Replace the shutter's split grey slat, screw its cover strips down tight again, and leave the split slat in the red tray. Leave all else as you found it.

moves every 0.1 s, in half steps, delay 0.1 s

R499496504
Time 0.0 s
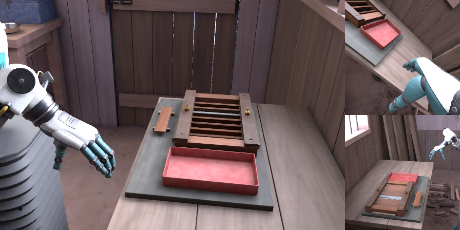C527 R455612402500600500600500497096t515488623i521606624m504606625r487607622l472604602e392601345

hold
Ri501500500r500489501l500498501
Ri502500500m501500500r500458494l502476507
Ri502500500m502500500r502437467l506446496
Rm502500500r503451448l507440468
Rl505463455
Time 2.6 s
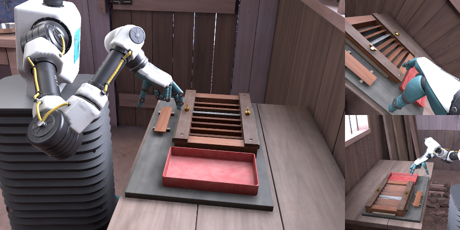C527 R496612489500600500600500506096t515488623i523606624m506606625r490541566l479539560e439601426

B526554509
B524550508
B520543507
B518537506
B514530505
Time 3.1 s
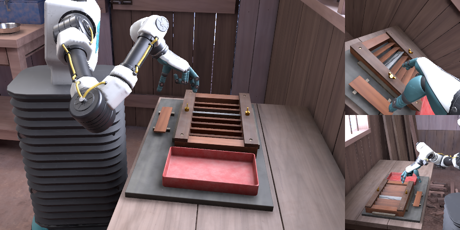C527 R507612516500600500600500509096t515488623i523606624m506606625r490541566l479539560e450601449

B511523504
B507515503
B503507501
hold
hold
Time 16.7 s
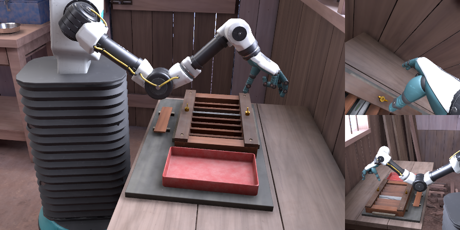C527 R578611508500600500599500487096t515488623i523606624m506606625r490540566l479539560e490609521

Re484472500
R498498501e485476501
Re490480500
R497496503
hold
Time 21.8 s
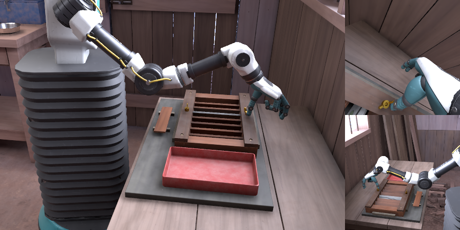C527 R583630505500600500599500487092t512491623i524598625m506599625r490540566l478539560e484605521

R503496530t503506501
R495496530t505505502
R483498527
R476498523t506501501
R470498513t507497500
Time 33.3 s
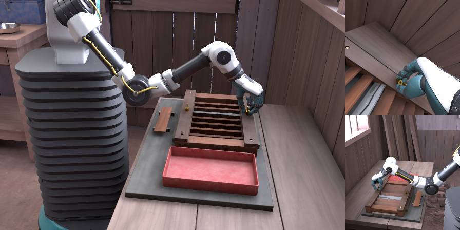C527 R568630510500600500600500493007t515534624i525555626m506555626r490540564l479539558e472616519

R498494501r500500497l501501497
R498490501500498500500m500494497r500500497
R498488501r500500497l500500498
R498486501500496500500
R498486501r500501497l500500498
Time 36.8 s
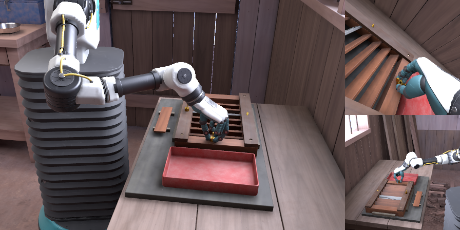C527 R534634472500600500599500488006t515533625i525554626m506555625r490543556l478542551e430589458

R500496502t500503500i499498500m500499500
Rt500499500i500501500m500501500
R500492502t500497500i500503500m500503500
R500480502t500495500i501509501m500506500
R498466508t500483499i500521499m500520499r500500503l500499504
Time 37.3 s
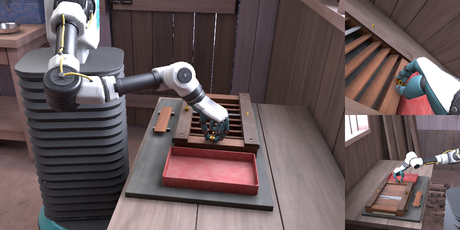C527 R534633472500600500599500488012t515531625i525557626m506557625r490543556l478542551e430589458

R498460534t500474499i500524499m500526500r500498506l500499503
R495464565t500467500i499533499m500528501r500496505l501498506
R495474589t500479500i499523500m500524500r500498505l501499504
R495486598i499514499r500499504l500500503
R496492604r500501503l500500502
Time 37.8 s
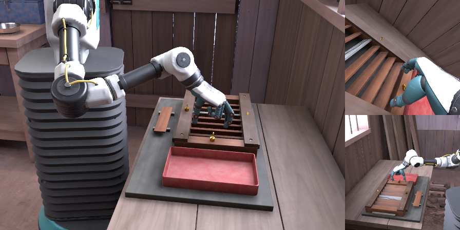C527 R533626485501600500599499488085t515496625i524596626m506595626r490540563l479539557e433596463

R495494606r500500502
R495494606
R494494601l500500501
R495494583
R496496559
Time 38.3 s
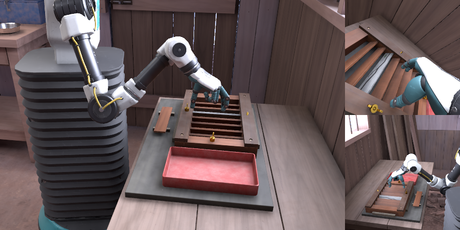C527 R533625510500600500599500488089t515495625i524599625m506598625r490540566l478539559e446626504

R497498530
R497498512
hold
hold
hold
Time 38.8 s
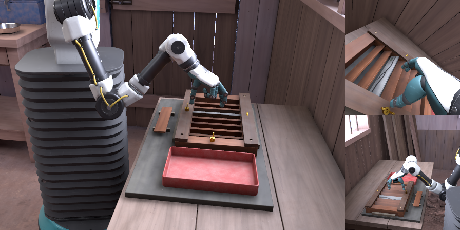C527 R532625515500600500599500488089t515495625i524599625m506598625r490540566l478539560e449628519

hold
R499508506
R498518508
R496522507
R495520505
R495512505
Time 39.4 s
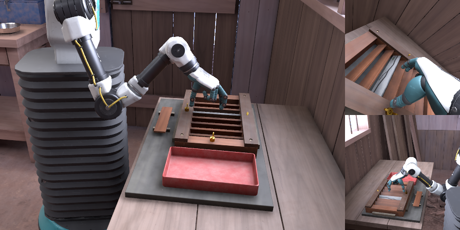C527 R532628516500600500599500488089t515495625i524599625m506598625r490540566l478539560e447629520

R494502509
R493496511
R491496510
R492498508
R490498508t500498499
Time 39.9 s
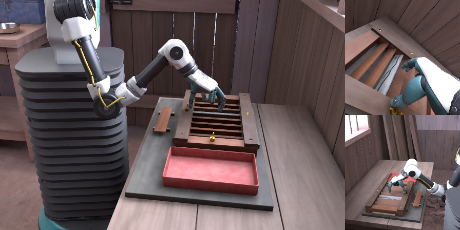C527 R531630518500600500599500488087t515497625i524599625m506598625r490540566l478539560e445630523

R490496508
R488496507
R488496507t501495499
R486498505500502500500
R485498503t502493499
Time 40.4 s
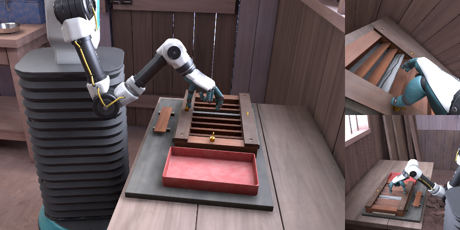C527 R530630519500600500599500488085t514499625i524599625m506598625r490540566l478539560e444631525

R485498501t502492499
R488496499t501492499
R488496497t499494499
R487498493
R486498489t497497499
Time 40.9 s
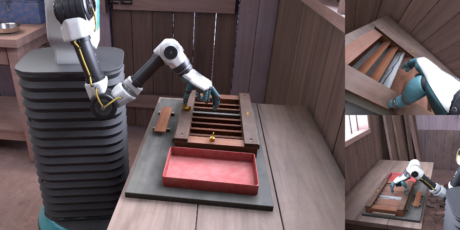C527 R527630519500600500599500487090t517494624i524599625m506598625r490540566l478539560e442631525

R488498483t497498499
R492496480
R499496477t496499499
R505496479
R512496482t495501500
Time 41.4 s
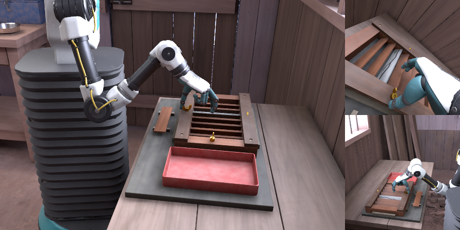C527 R525630515500600500599500487092t517492624i524599625m506598625r490540566l478539560e439631515

R519496488t495503501
R526496496t495504501
R526496504t496506501
R524498512t498507501
R520498519t500507502
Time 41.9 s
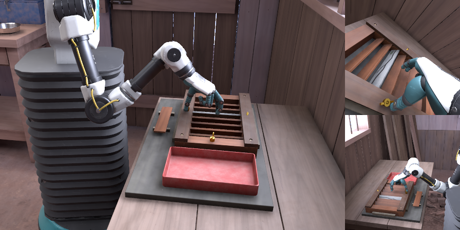C527 R530630512500600500599500487093t511491623i524599625m506598625r490540566l478539560e443629513

R510498525t502506502
R504496528t504506502
R495496528500500500500t505505501
R488496526t506503500
R479496520t506500500
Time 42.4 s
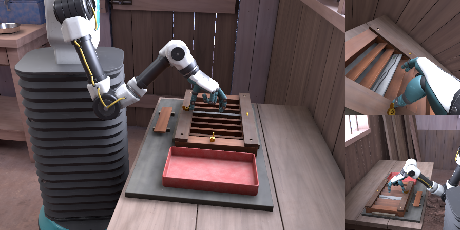C527 R532630517500600500599500488085t510499625i524599625m506598625r490540566l478539560e446630521

R474498512t507496500
R472498506t506494500
R474498498t504493499
R476498490t502492498
R479498483t500492498
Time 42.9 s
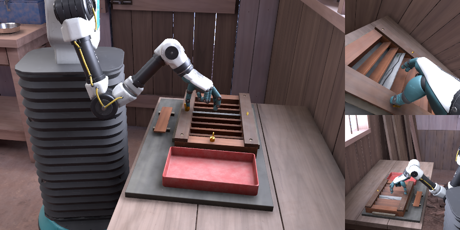C527 R527630519500600500599500488083t518501626i524599625m506598625r490540566l478539560e442631525

R488496481t498493498
R494496480t496494499
Rt494495499
Rt493497499
Rt493500500
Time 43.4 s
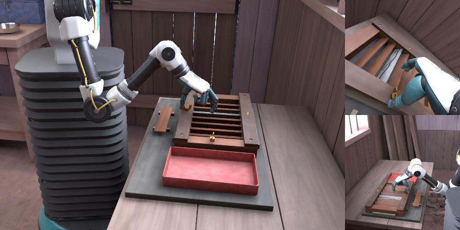C527 R525630515500600500599500487092t519492624i524599625m506598625r490540566l478539560e438631516

Rt494501500
R498496500t495502500
Rt496503500
Rt496503500
R500496502t497503501
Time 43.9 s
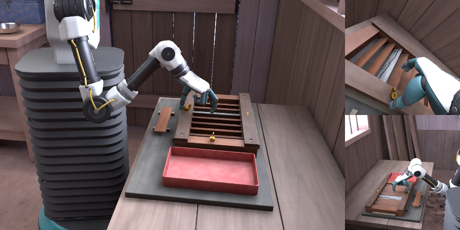C527 R525630514500600500599500487091t515492624i524599625m506598625r490540566l478539560e438631515

Rt497503501
hold
Rt498504500
hold
hold
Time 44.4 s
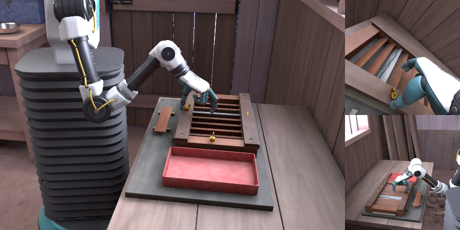C527 R525630515500600500599500487090t514494624i524599625m506598625r490540566l478539560e438631515

Rt499503501
hold
R503496495
R509496488t500504501
R516498485
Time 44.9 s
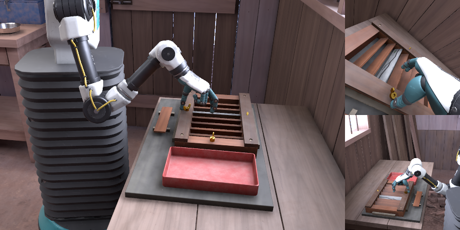C527 R525630514500600500599500487090t514494624i524599625m506598625r490540566l478539560e438631514

R522498487
R528498496
R529498507t499505500
R524498518
R517496525
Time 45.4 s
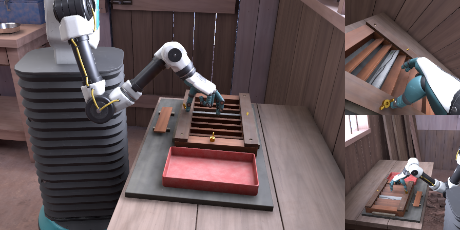C527 R530630512500600500599500487089t513495624i524599625m506598625r490540566l478539560e443629512

R505496530t503503501
R495496532
R485496527t504500501
R478496522t505498500
R471498512
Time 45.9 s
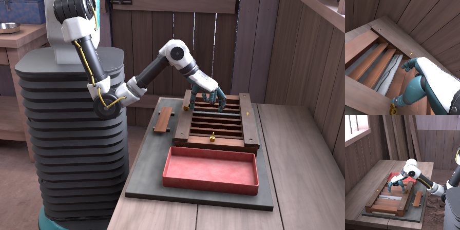C527 R532630518500600500599500488083t512500625i524599625m506598625r490540566l478539560e445630523

R469498503t505495499
R471498491t503494499
R477498482t501491499
R485498476t499491498
R494496472t497493498
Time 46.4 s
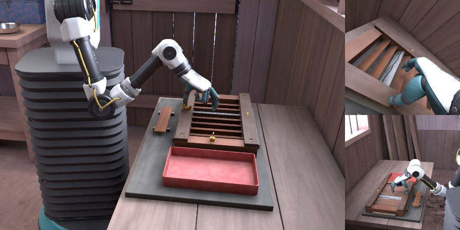C527 R526630518500600500599500487086t520498625i524599625m506598625r490540566l478539560e440631521

R506496475t495495498
R515496479t493497499
R524496487t493500500
R528496496t493502501
R527496506t494505501
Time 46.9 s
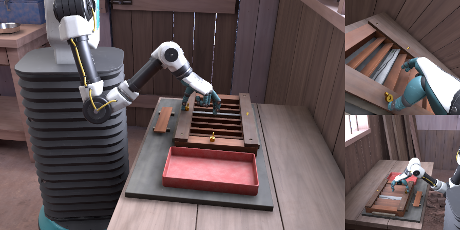C527 R527630512500600500599500487095t517489623i524599625m506598625r490540566l478539560e440629511

R525496516t496508502
R519496525t499509502
R509496531t502509502
R497496532t505508502
R487496530t509505502
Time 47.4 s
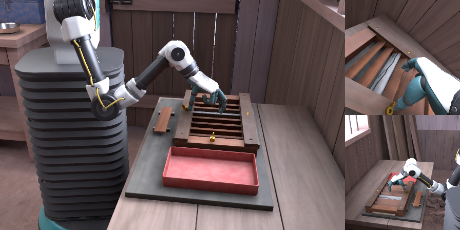C527 R532630515500600500599500488090t506494623i524599625m506598625r490540566l478539560e445630519

R478498524t512502502
R472498514t510498501
R469498501t508495500
R471498491t505493499
R478498480t503491498
